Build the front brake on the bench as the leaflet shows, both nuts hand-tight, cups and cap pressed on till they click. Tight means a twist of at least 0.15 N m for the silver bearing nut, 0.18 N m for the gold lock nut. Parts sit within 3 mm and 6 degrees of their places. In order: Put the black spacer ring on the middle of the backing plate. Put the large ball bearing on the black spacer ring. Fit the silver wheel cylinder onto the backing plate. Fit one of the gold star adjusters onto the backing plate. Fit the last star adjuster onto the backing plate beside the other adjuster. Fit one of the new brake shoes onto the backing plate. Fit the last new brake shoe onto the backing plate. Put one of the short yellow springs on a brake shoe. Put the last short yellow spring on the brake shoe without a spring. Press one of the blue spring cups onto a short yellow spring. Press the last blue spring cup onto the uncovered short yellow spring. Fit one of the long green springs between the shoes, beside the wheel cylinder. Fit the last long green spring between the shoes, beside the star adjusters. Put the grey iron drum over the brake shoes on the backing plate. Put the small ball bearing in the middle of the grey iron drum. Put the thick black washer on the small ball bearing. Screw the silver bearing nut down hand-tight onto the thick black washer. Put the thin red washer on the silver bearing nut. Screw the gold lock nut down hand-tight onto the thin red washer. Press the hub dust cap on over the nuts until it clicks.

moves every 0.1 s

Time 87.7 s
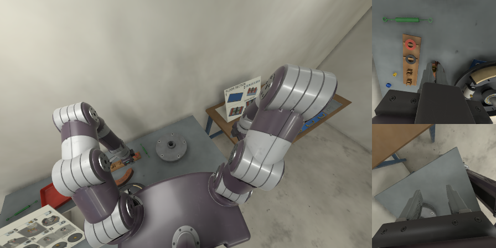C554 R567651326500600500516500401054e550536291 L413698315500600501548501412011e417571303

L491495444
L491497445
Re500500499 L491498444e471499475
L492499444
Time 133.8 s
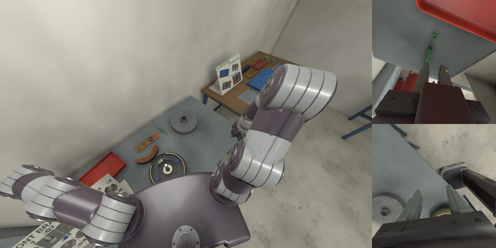C554 R567651326500600500516500401054e550536291 L317713262481592467588501452023e371605268

L475507486490515505500
L490502495
hold
L501499501500501501500
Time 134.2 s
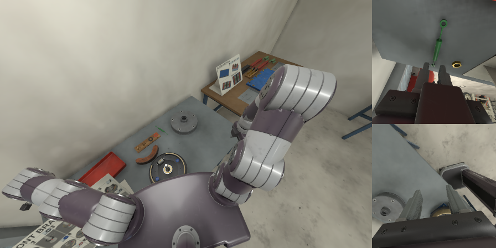C554 R568651326500600500516500401054e551536291 L311715258473588462581499441023e370610267

L501499500
hold
L501501500
L502513501501498501500
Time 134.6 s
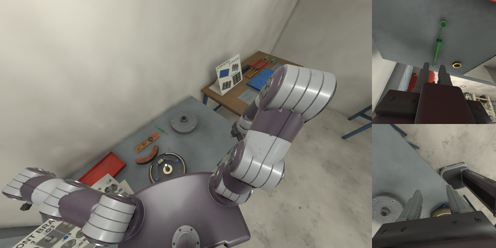C554 R567651326500600500516500401054e551536291 L311715258472588462580499440023e370611267

L504525502501497501500
L504523502
L502512501500499501500
L501503500
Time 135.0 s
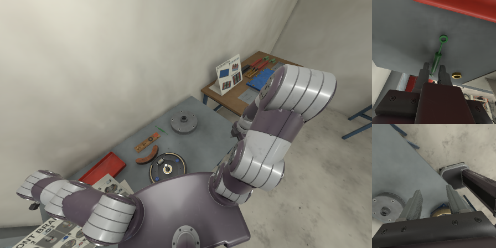C554 R567651326500600500516500401054e551536291 L312723259473588462582501443023e371620268

hold
L501499499
L501499499500500500477
hold
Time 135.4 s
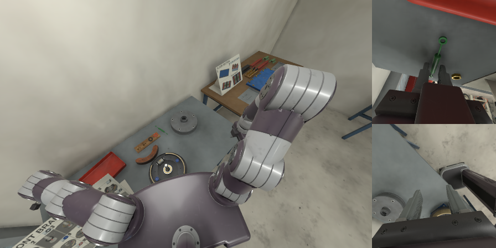C554 R567651326500600500516500401054e550536291 L312724259473588462582501443022e371620268

hold
hold
hold
L501493499
L501487499
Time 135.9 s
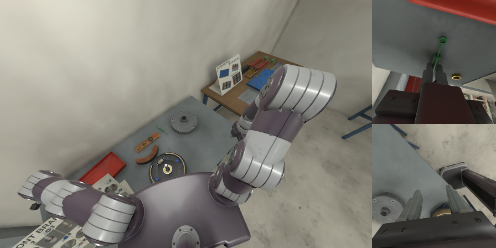C554 R567651326500600500516500401054e551536291 L312723259473588462582501443011e371619268

L501475500
L501467500
L502473499
hold
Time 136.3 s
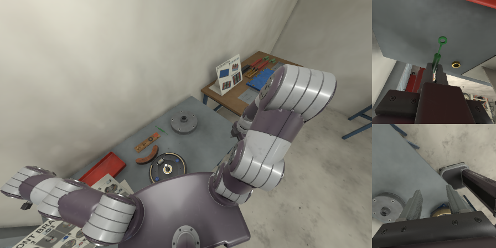C554 R567651326500600500516500401054e551536291 L311714259472588462582501443011e370608268

hold
hold
L517496510505502497500
L535493520510504494500
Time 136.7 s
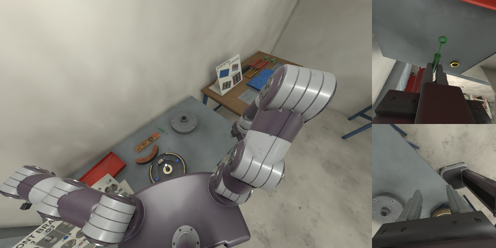C554 R568651326500600500516500401054e551536291 L314712260474589464582501442011e371605268

L547490526512504493500
L552490527512504491500
L555489528512504490500
L555489528511503489500
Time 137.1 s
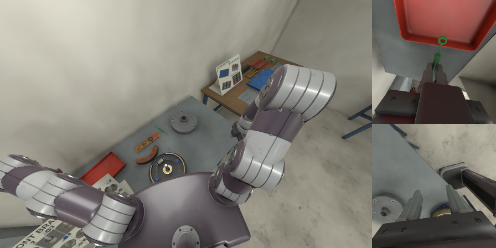C554 R567652326500600500516500401054e550536291 L334708271482596481578502437011e374590271

L555490528510502488500
L556490527510502486500
L557489527508501486500
L556489527506501486500
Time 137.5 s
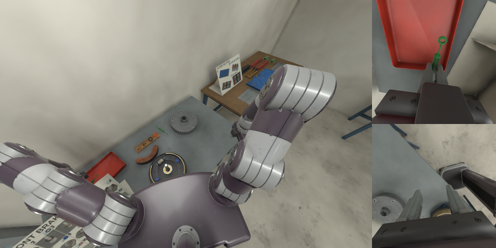C554 R567651326500600500516500401054e550536291 L354705281496600492577498436011e379581276

L555489526502500487500
L554489525497500490500
L554488524494501492500
L554488524493501493500
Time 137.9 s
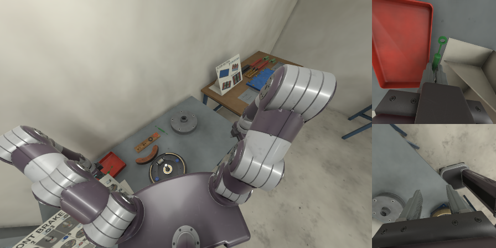C554 R567651326500600500516500401054e550536291 L379700293512599490575484436011e388575287

L553488524492500494500
L554488523491500495500
L554488522491500497500
L554490521491500500500
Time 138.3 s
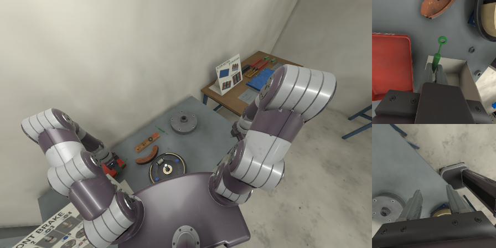C554 R567652326500600500516500401054e550536291 L400695303517596477574473438011e402572300

L553493518491501503500
L553495514490503507500
L554498510491504510500
L555501507493504512500
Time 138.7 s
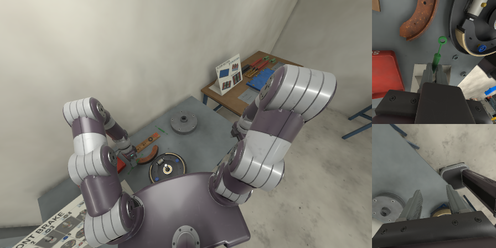C554 R567652326500600500516500401054e550536290 L419693308508593465574471440011e424572311

L555504504495505513500
L555506503496506514500
L553507503499507514500
L552507503502507514500
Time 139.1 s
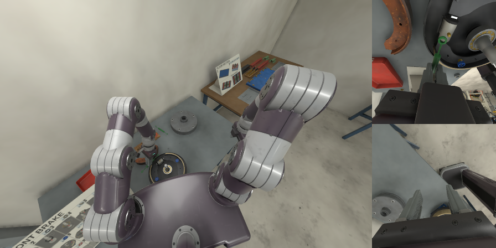C554 R567652326500600500516500401054e550536290 L441695310486590459574482435011e452576317

L546506502504506512500
L538505502505506510500
L522503501504504506500
L509501500
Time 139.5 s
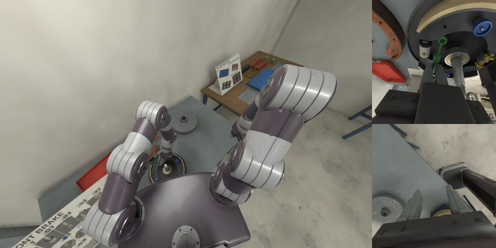C554 R567652326500600500516500401054e549536291 L459698312466588467569499428011e471579314

hold
L499500499500500500500
hold
L500499499
